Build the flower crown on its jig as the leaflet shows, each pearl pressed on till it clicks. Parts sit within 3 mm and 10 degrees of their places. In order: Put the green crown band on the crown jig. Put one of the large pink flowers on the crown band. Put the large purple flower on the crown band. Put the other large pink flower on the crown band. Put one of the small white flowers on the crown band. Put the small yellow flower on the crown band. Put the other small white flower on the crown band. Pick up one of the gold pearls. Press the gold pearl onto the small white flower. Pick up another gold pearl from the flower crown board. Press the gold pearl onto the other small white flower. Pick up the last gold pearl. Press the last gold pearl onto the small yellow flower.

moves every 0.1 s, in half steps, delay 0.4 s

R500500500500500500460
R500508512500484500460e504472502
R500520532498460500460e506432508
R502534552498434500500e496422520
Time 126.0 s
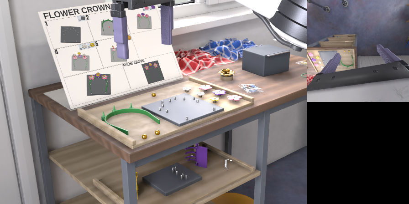C521 R498548448500600501434501425110e550519381

R502544568500414502460e478446530
R500550576500404502460e464472536
R500550578500400502460e454490540
R500550580502400502460e450504542
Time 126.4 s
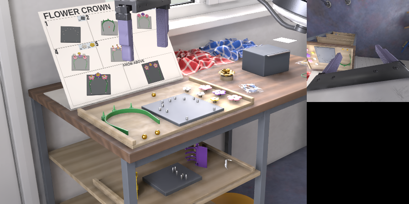C521 R498550452500600500448500414095e550513381

R502550580502400502467
R502550578502400502500
R500550578500398502500
R500550578502398502500
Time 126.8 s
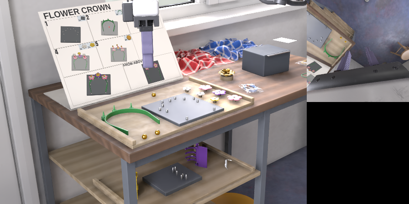C521 R498560467500600499511499401037e544505388

R500550580502400502500
R502550578502400502500
R500550578500400502500
R500552578502398502500
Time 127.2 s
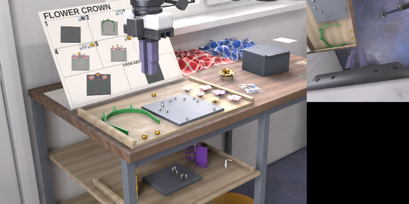C521 R498570483500600499572499431011e534505399

R502554576502400502500
R502564570502416502500
R500574566502440502500
R500576548502468500500
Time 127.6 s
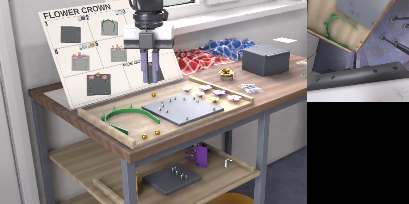C521 R499580499500600499600500493011e525505412

R500568524
R500546506500498500500
R500522500
R500504500500500502500
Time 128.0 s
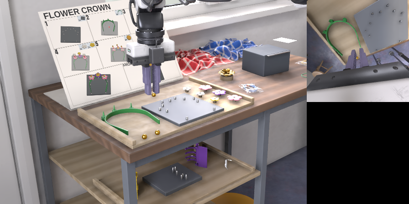C521 R499594513500600500590500543011e517509426

hold
hold
hold
hold
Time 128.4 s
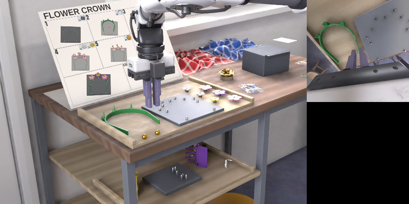C521 R499602514500600500589500546011e515514430

R502512500
R502526498
R502532498500498500500
R500530500
R500528500
R500526500
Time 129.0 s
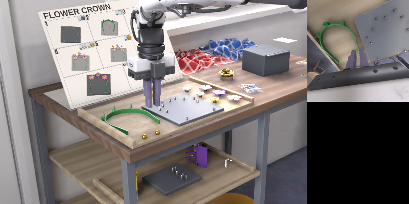C521 R499602514500600500589500546011e515514430

R500516500
R500506500
hold
R500500500500500500489
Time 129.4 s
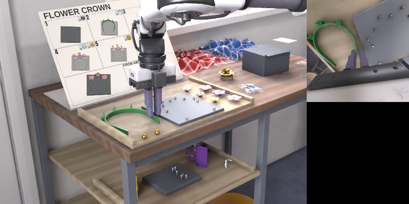C521 R500609514500600500589500546011e514518431

hold
hold
hold
hold
hold
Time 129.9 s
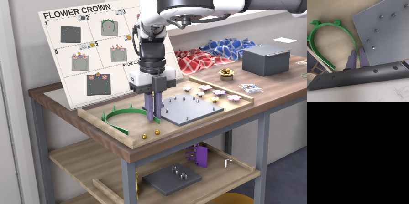C521 R500611514500600500589500546011e514519431

hold
hold
R498484500
R500466500
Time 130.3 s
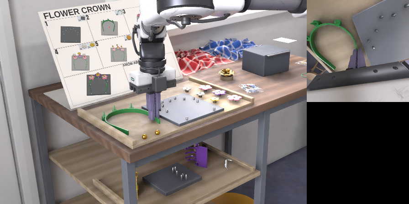C521 R500611514500600500589500546002e514519431

R512448506
R530444514
R560460528500502500500
R588480540
R604496546
R606500548
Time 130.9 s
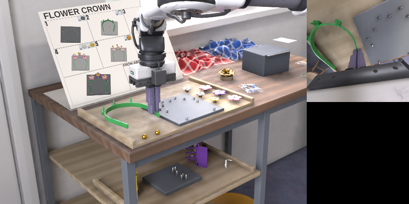C521 R500605514500600500588500547002e515516431

R604504548
R598508544500502498500
R570522532
R540534516
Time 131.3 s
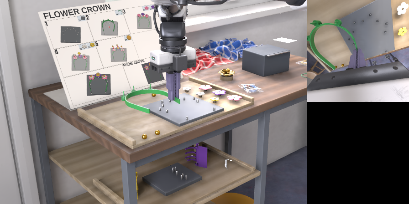C521 R516599521499600500589501546002e514511436

R514528506502500500500
hold
hold
hold
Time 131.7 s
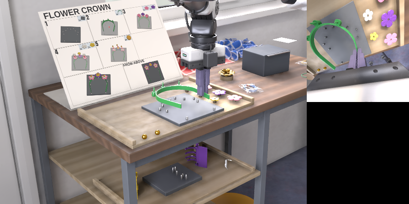C521 R534601529500600499589500545002e513512447

hold
hold
hold
R500502498
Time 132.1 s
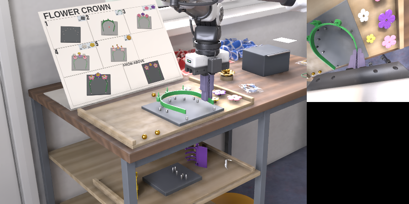C521 R536605530500600500589500545002e512514449

R500504496
R500508498
R500510500
R500510500
R500510500
R500510500
R500512500
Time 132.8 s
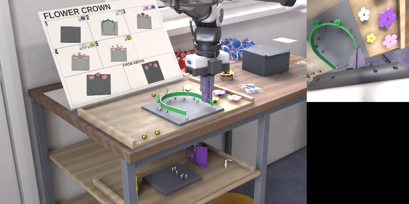C521 R536606530500600500589500545002e512514448

hold
hold
hold
R500500500500500500512
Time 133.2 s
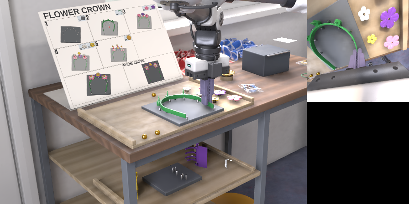C521 R536608530500600500589500545002e512516449

hold
hold
hold
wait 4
R500480500500510500500
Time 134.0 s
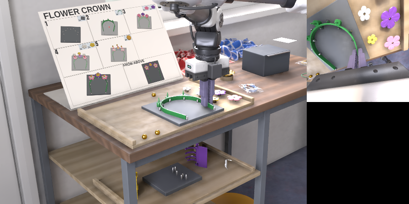C521 R536609529500600500589500545013e512516449

R502458502500524500500
R514444510500552500500
R530448518498576500532
R550470532498590500500
R564494540498592500500
R572512544500594498500
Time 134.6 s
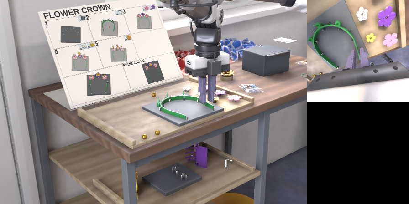C521 R536605530500600500592500538014e512514448

R568520542500588498500
R554528534500560500500
R536532522500528500500
R518522510
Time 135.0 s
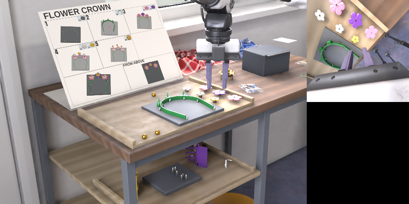C521 R545598535500600500598500483036e513511456

R506508504
R500500500500500500500
hold
hold
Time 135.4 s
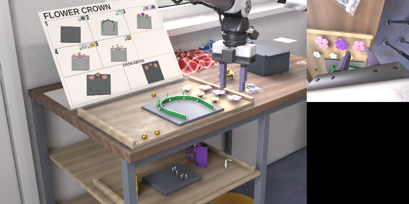C521 R556603542500600500582500443046e513515468

hold
R500510500
R500520498e498516500
R500526498e498522502
R500522500
R500514500
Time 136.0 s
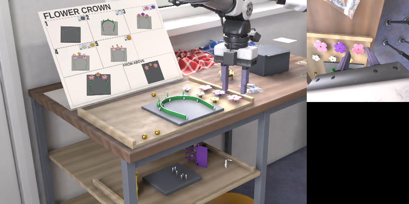C521 R557604542500600500581500442046e513516469

R500506500
hold
R500500500500500500488
hold
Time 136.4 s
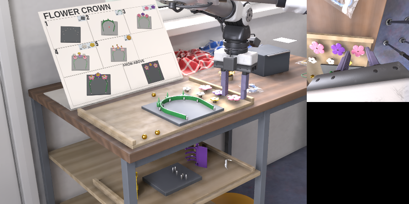C521 R557608542500600500582500442046e513519469

hold
hold
hold
hold
R500480500500502500500
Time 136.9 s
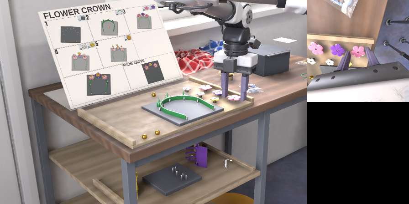C521 R557609542500600500582500442041e512519469

R496458500500504500500
R476440496500508500500
R452438492500514500500
R420456486500516500500
R400482482498516500500
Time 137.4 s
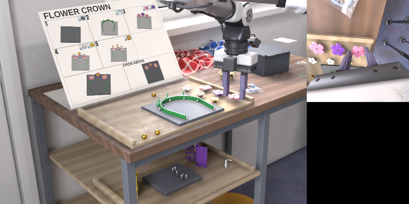C521 R557607542500600500581500441039e513519469

R388498478498516500500
R386502478500518500500
R386500478500518500500
R388500480500516500500
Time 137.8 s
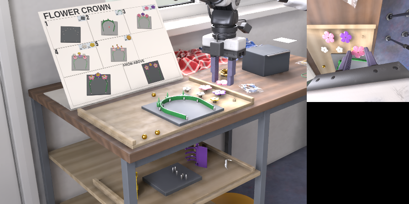C521 R545597540500600500575500434039e513512461

R388502480498516502500
R394506480500516502500
R422518486
R454528492500504500500
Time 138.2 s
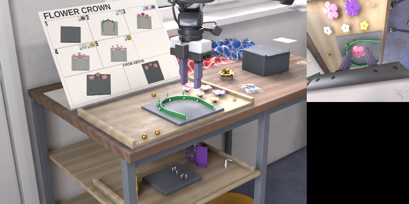C521 R523597536501600500567500426039e512513451

R480522498
hold
R500500500
hold
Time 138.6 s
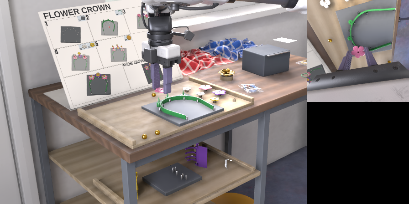C521 R505599533500600500560500420039e512515446

hold
hold
hold
R500502500500502500500
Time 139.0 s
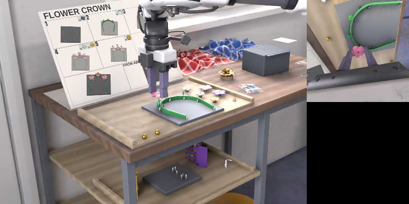C521 R503601533500600500560500420039e512517447

R500504500
R500510498
R500512500
R500516500
R500516500
R500516500
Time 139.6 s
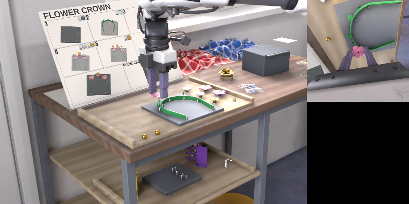C521 R503602533500600500560500420039e512517446

R500514500
hold
R500504500
hold
